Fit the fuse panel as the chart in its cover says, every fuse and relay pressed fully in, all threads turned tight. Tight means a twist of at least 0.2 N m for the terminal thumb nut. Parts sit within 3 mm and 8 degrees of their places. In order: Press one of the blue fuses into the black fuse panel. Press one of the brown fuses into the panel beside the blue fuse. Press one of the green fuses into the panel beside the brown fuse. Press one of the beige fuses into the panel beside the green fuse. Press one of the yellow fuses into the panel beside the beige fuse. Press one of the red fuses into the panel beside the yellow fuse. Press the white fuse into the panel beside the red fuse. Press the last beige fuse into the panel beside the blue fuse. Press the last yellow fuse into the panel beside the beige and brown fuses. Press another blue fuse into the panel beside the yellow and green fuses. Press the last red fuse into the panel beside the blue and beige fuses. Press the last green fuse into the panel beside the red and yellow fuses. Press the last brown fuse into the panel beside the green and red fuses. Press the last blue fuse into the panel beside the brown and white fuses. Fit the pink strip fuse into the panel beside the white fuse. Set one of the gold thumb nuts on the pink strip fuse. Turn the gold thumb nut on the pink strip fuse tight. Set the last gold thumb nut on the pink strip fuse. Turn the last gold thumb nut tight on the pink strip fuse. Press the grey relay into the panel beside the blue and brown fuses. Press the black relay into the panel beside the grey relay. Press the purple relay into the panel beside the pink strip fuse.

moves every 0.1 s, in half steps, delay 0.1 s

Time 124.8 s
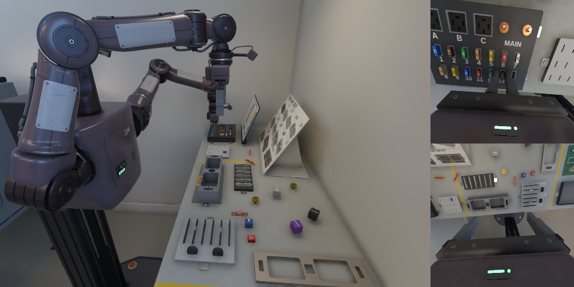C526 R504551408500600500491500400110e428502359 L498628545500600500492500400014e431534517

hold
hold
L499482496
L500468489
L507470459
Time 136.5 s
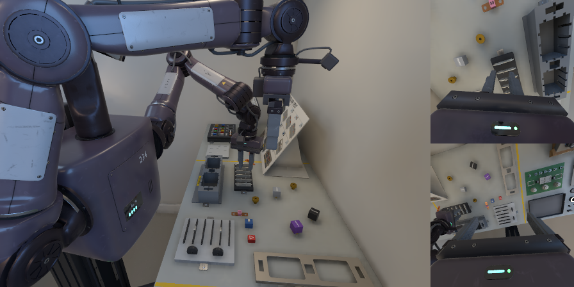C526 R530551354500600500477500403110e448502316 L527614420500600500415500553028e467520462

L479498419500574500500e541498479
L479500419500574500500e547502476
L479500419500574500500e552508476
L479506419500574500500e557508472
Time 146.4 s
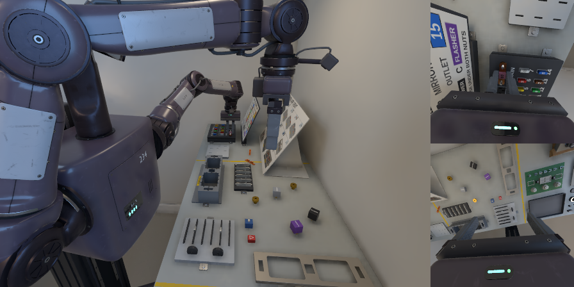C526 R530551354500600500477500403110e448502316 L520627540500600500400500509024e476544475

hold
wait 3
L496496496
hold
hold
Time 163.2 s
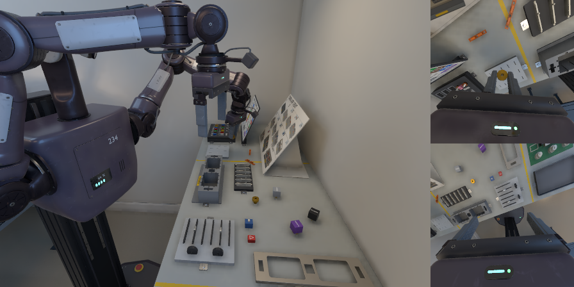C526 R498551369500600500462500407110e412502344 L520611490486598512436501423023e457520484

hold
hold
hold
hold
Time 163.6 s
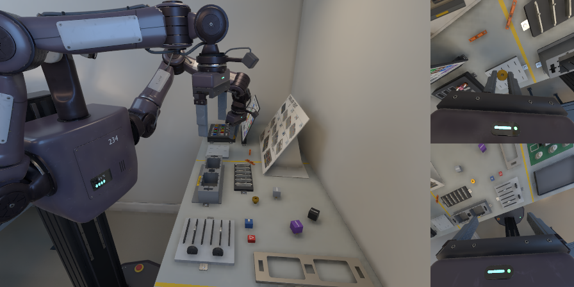C526 R498551370500600500463499407110e412502344 L520611491486598512436500423023e457520484

hold
L496498501499500499500
L496500516496494493500
L497500531489488486500
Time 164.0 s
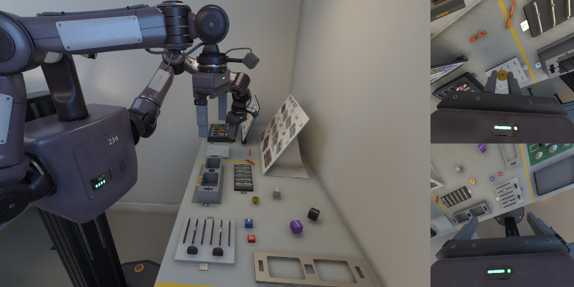C526 R498551369500600500462500407110e412502344 L520611491487599511436500423023e455521486

L498500552482482476500
L498502572479476467500e423536562
L497502582478472460500e411538555
L498500586478470457500e406544548
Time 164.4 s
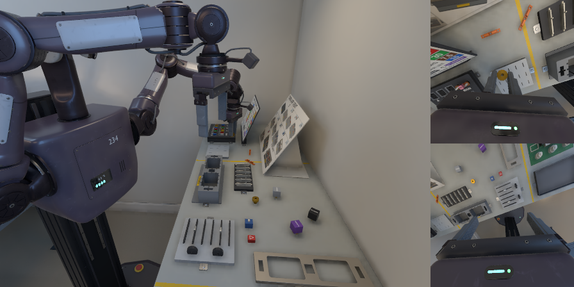C526 R498551370500600500463500407110e412502344 L520612502503600499447500415023e444526495

L500500591480470455500e409550542
L500500593483470455500
L500498593485470453500
L498498595486470452500
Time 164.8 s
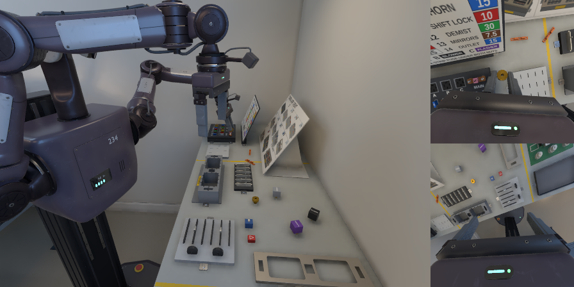C526 R498551370500600500463500407110e412502344 L521613522537592488467501406023e423536504

L498500592490470453500
L498506581493474459500
L497516551497484475500
L499526518
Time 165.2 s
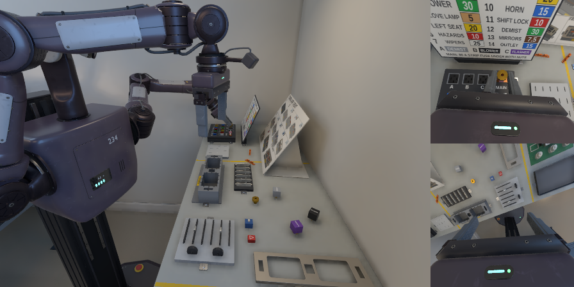C526 R498551370500600500462500407110e412502344 L521614544569572493490500401023e407552508

L499518501501498499500
hold
hold
hold
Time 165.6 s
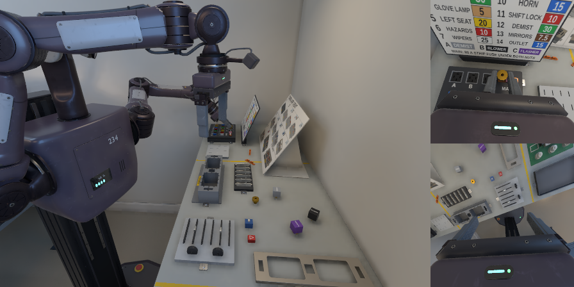C526 R498551370500600500462500407110e412502344 L521618544571570494491500400023e407553508

hold
hold
hold
hold
L500504500
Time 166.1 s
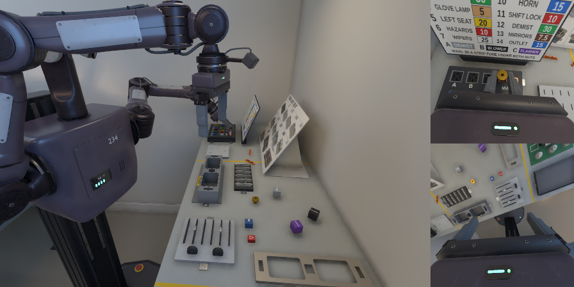C526 R498551370500600500462500407110e412502344 L521617545571570494491500400023e407553508

L501510499
L501510499
L499506499
L497504500
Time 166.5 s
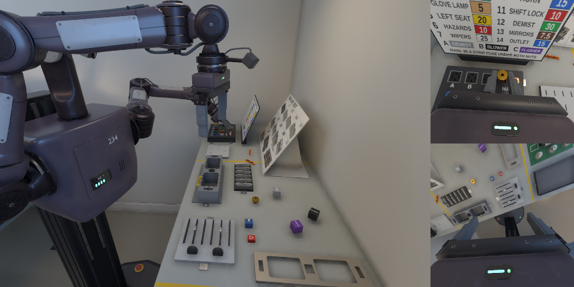C526 R498551370500600500462500407110e412502344 L522620545571570494491500400023e408554509

L496506499
L496512499
L497518500
hold
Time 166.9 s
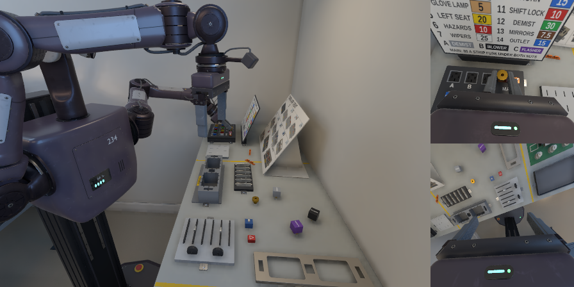C526 R498551369500600500462500407110e412502344 L522620545572569494491501400023e407555509

L497520500
hold
hold
L497512500499500504500
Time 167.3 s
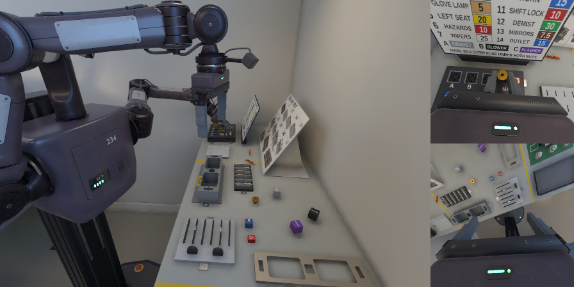C526 R498551369500600500462500407110e412502344 L522620545572569494491501400023e407555509

L496506499500500503500
L496500499500500500500
L497494497
hold
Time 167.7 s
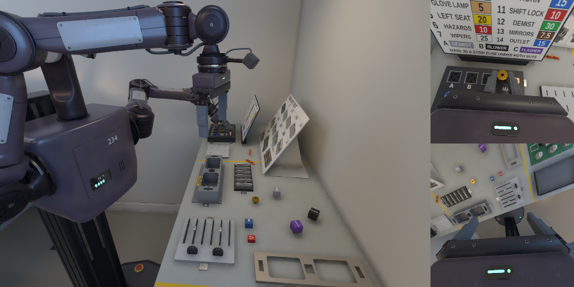C526 R498551370500600500462500407110e412502344 L522620545572569493491500400023e407555509

L497494497
L496494499
hold
hold
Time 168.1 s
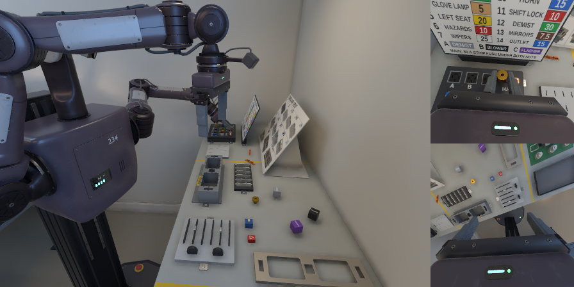C526 R498551370500600500462500407110e412502344 L522619545572569494491500400023e407555509

hold
L496500499
L496500499
L497500500
L499500499
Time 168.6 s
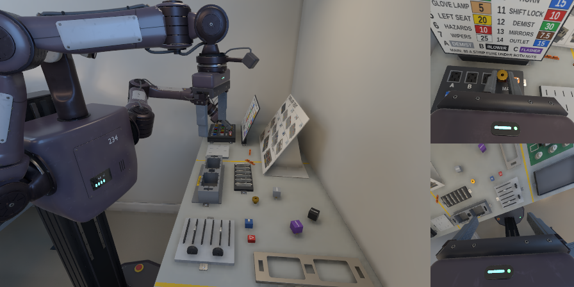C526 R498551370500600500462500407110e412502344 L522620545572569494491500400023e407555508

L501500499
L500500500
L494498503
hold
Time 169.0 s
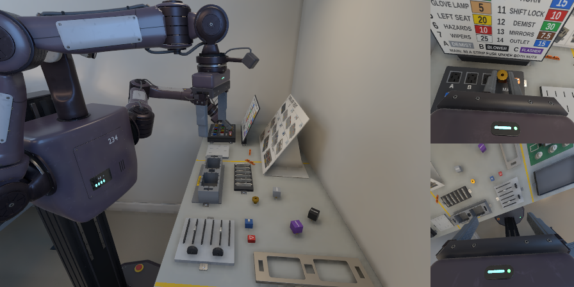C526 R498551370500600500462500407110e412502344 L522620545572569493491500400023e407555509

L492500500
L493500496
L496500493
L499500493
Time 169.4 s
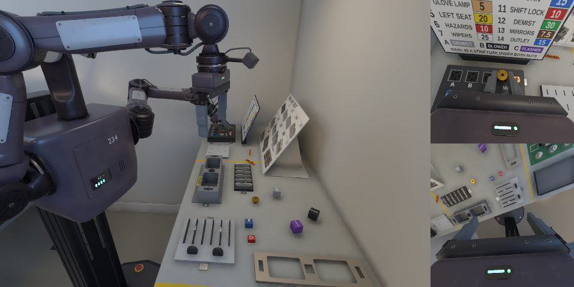C526 R498551370500600500462500407110e412502344 L521620545573569494491501400023e406555508

L503500494500500500500
L504500496
L503502500
L500508500
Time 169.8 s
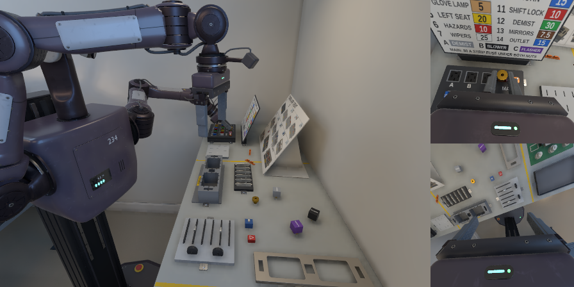C526 R498551370500600500463500407110e412502344 L522620545572569494491501400023e406555508

L497512500
L496506499
hold
hold
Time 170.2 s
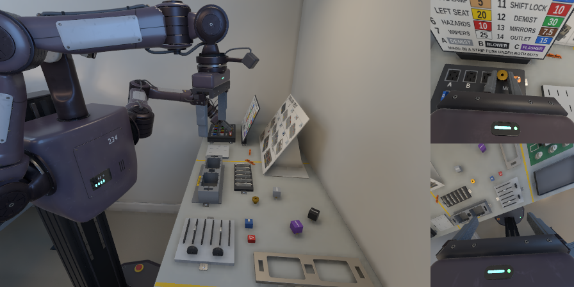C526 R498551370500600500462500407110e412502344 L522622545573569494491501400023e407556509

hold
L497498500500500500510
L497498500501500499508
hold
L497496500500500500500
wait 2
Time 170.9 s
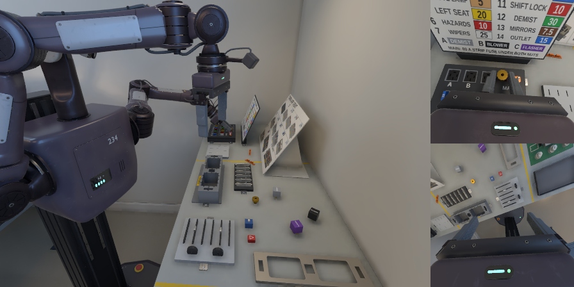C526 R498551370500600500462500407110e412502344 L521622545573569494491501400031e406556509

L497498497
L499498499500500506500
L499498499501500513500
L499500499503500523500
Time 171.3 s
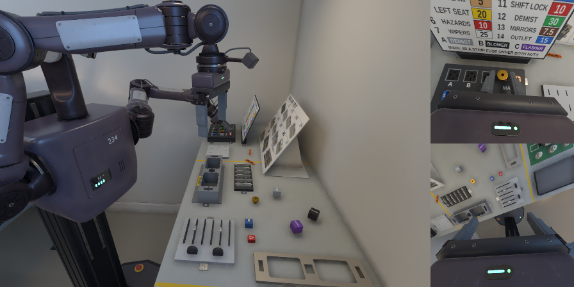C526 R498551370500600500462500407110e412502344 L522622545569572494491501400031e409554509

L499500499504500533500
L499500499504500535500
L497502497503500537500
L496500499504500538500
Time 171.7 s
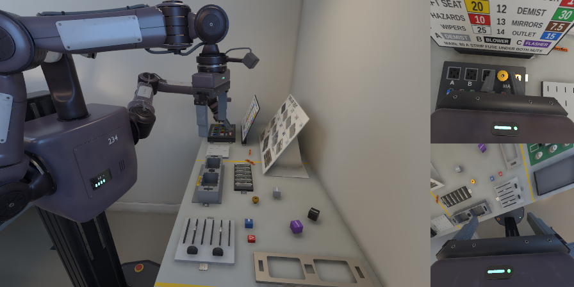C526 R498551370500600500462500407110e412502344 L522623545552585496491501400031e418548509

L496498499504500538500
L496498499503500537500
L497498497503500537500
L496498499504500533500
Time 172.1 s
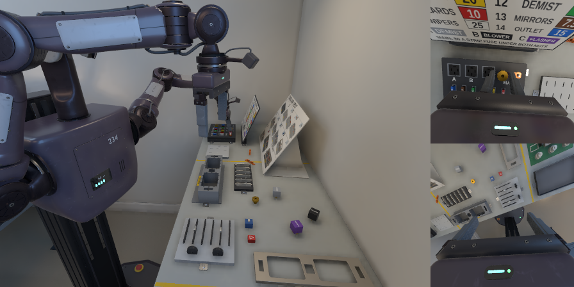C526 R498551370500600500462500407110e412502344 L521623545525597498490500400031e437543507

L494498500504500527500
L494496500503500523500
L494498497501500518500
L494500497501494516500
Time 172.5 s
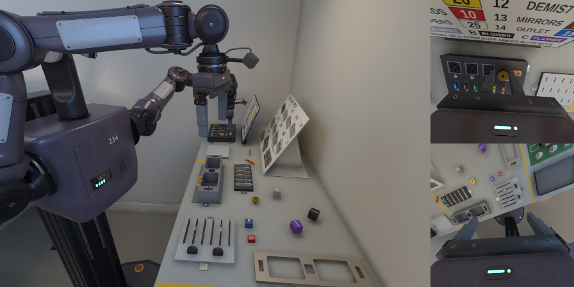C526 R498551370500600500462500407110e412502344 L521622545506600500491500400031e454542501

L497498497500468508500e535498479
L497498497500442503500e516496487
L494496497500424500500
L494496500501412499500e503504500
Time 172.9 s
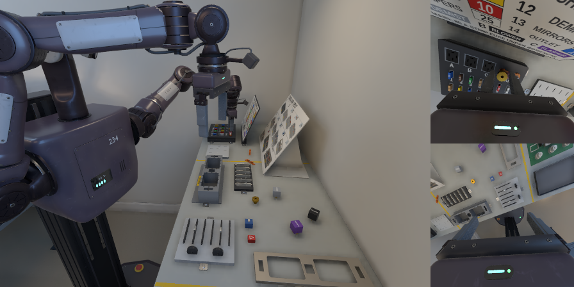C526 R498551370500600500462500407110e412502344 L521623545500600500521500402031e461541497

L496498499501408499500e506500497
L497498497500408500500e506500494
L497498497499408499500e506502497
L496498499500410500500
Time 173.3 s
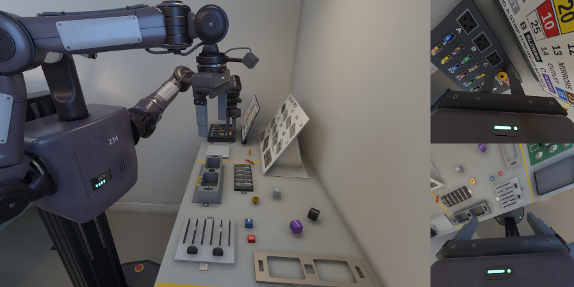C526 R498551370500600500462500407110e412502344 L521623545500600500579500438031e461541497

L494498497500418500500
L494498497500434500469
L496498499500464500500
hold
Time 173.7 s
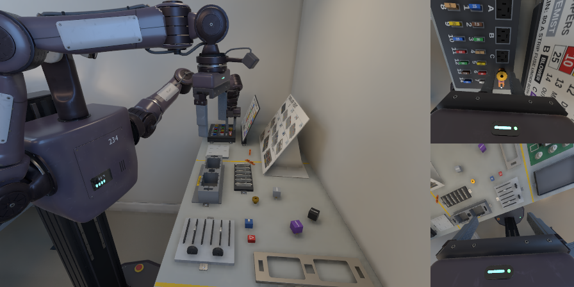C526 R498551370500600500462500407110e412502344 L521622545499600500599501489031e461543498

hold
L497498497501500499500
hold
L497498497500508500500
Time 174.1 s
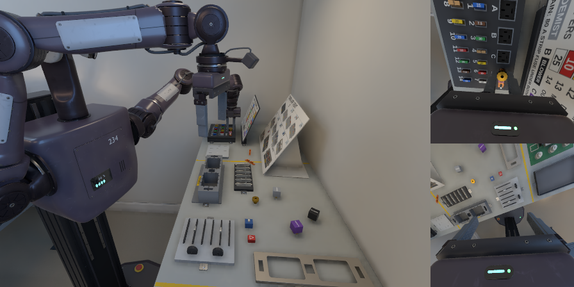C526 R498551370500600500463500407110e412502344 L521623545499600501600501491023e462544499

L497498497500538500500
L497498497499568499500
L497498497499590499500e500478489
L497498497500602500500
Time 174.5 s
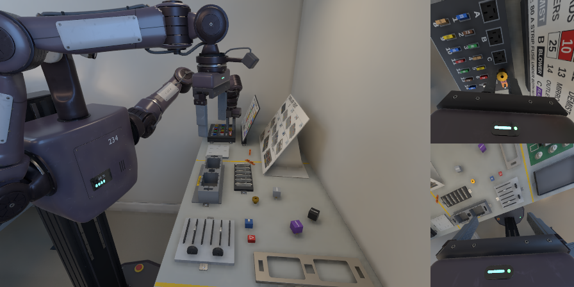C526 R498551370500600500463500407110e412502344 L521623545500600500585501448023e461541497

L497498497500606500500
L496496499500606500500
L496496499500606500500
L496496499500606500500
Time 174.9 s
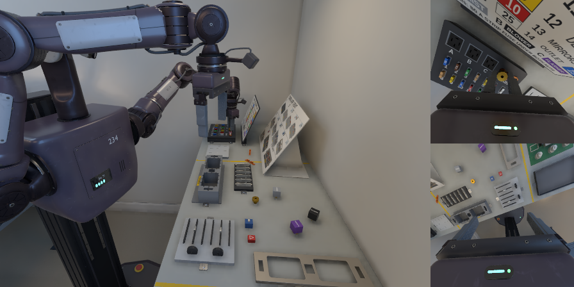C526 R498551370500600500462500407110e412502344 L521623545500600501531501405023e461537495

L496496499500606500500
L496496499500604500500
L496496499500604500500
L496496499500606500500
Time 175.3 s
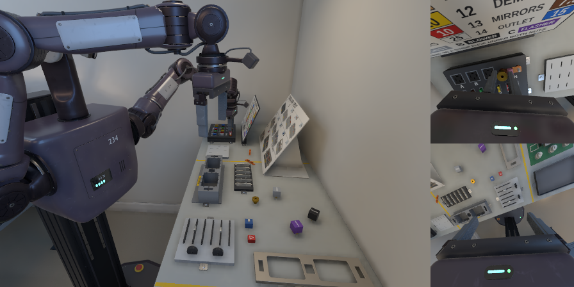C526 R498551370500600500462500407110e412502344 L521623545500600500453501412023e461532492

L496496499500606500500e516486479
L497496500500606500500
L497496500500606500500
L497496500500604500500
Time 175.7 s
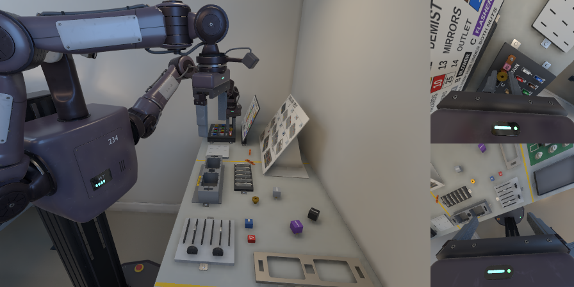C526 R498551370500600500462500407110e412502344 L521623544501600500404500473023e463528488

L497496500500606500500
L497496500500606500500
L497496500501606499500
L497496500501606499500
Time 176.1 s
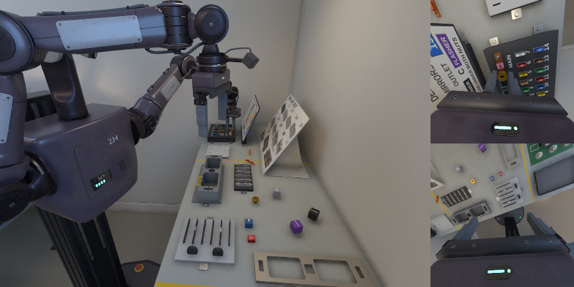C526 R498551370500600500463500407110e412502344 L521623545500600499414501551023e466527485

L497496500501606501500
L497496500500606500500
L499496499501604499500
L499496499501604499500
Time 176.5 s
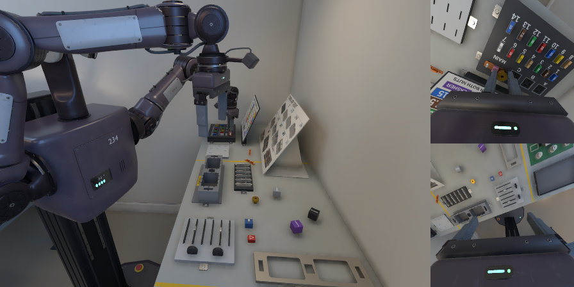C526 R498551370500600500463500407110e412502344 L521623545499600499477500597023e469528482

L499496499500606500500
L499496499500606500500e527526496
L499496499500606500500
L499496499500604500500
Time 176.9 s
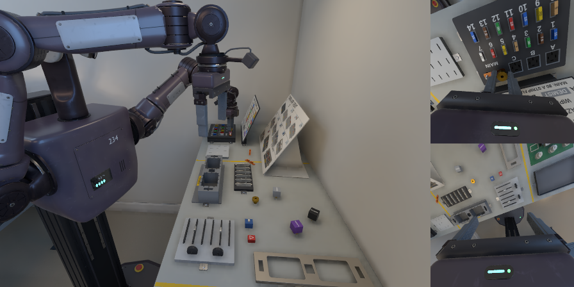C526 R498551370500600500463500407110e412502344 L521623545499600500554500584023e474530480

L499496499500594500500
L497496497500576500500
L497496497500542500500
L497496497500514500500
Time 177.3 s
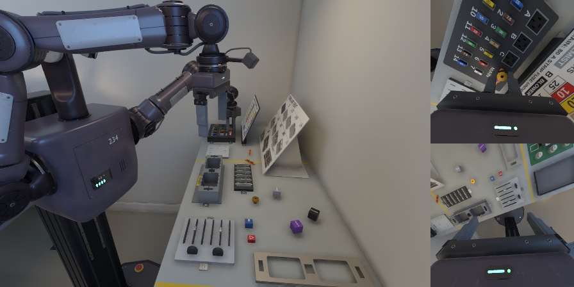C526 R498551370500600500463500407110e412502344 L521623545499600501594500534023e478535479

hold
hold
L497496497500526500500
L497496497500554500500
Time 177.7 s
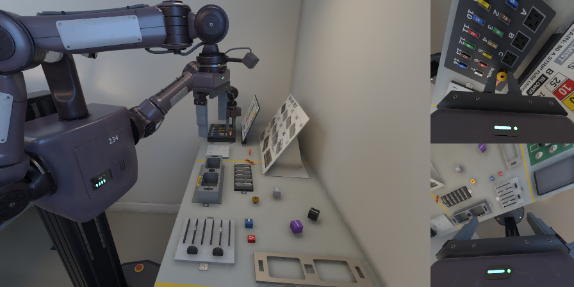C526 R498551370500600500462500407110e412502344 L521623545499600501595500531023e478535479

L497496497500572500500
L497496497500580500500
L497496497500584500500
L497496497500584500500
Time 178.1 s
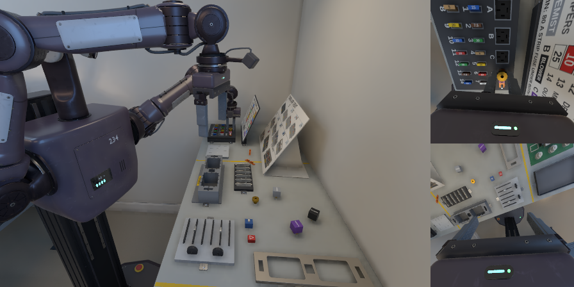C526 R498551370500600500462500407110e412502344 L521623545500600501597500476023e480538479

L496496496500586500500e500510508
L496496496500584500500
L496496496500576500500e497504508
L494496497500564500500
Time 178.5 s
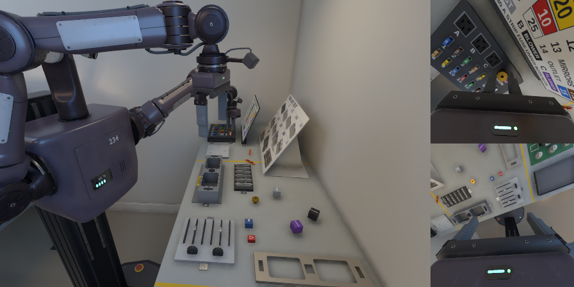C526 R498551370500600500462500407110e411502344 L521623545500600501558500419023e482540479

L494496497500538500500
hold
hold
L494494497500500500510
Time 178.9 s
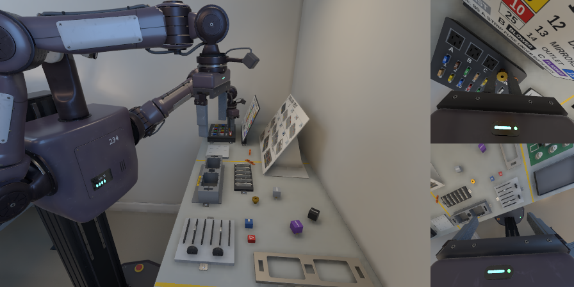C526 R498551370500600500462500407110e411502344 L521623545501600501544500410023e482541479

L494494497500500500507
hold
hold
L497498497500494500500
L499500499500468500500
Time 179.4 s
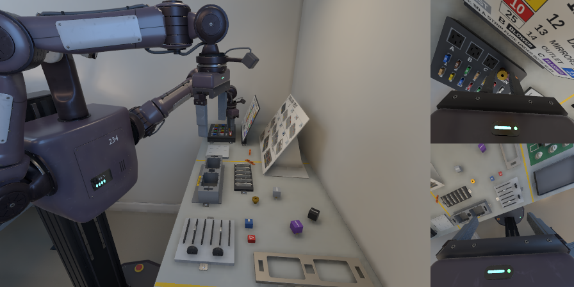C526 R498551370500600500462500407110e411502344 L521622545501600501544500410030e482540479

L497500500500436500500
L497498500500414500500
L497498497500404500500
L497498497500400500500
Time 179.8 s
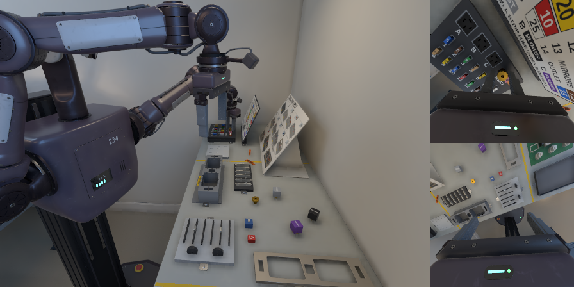C526 R498551370500600500463500407110e412502344 L521623545500600501577500436030e480538479

L496498499500398500500
L496498499500398500500
L497496497501398499500
L497496497501398499500
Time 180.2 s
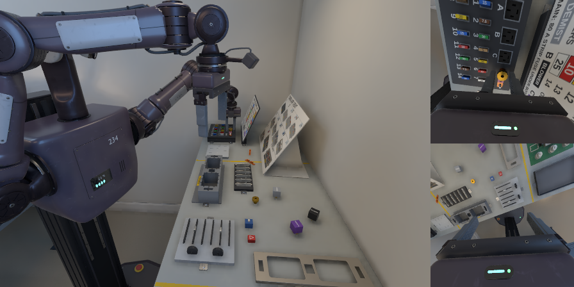C526 R498551370500600500462500407110e412502344 L521623545499600500600501508030e476533479

L497498497500398500500
L497498500500400500500
L497498500501400499500
L499498499501398499500
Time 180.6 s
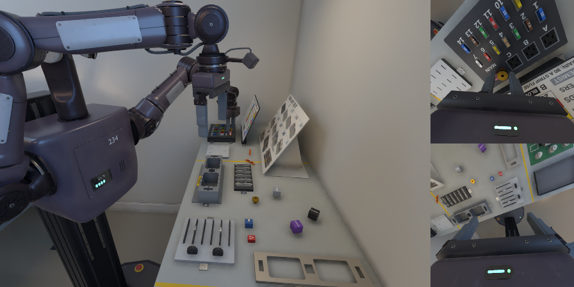C526 R498551370500600500462500407110e412502344 L521623545499600500566501576030e472529480

L497498497500398500500
L496496499500400500500
L497498500500400500500
L497498500500398500500
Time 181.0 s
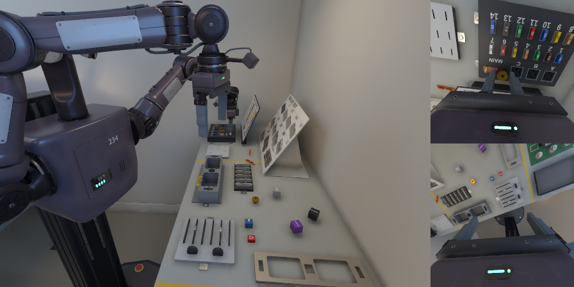C526 R498551370500600500462500407110e412502344 L521623545500600500494500600030e468527482

L497498500500398500500
L497498497500398500500
L497496497501398501500
L497496500501400501500
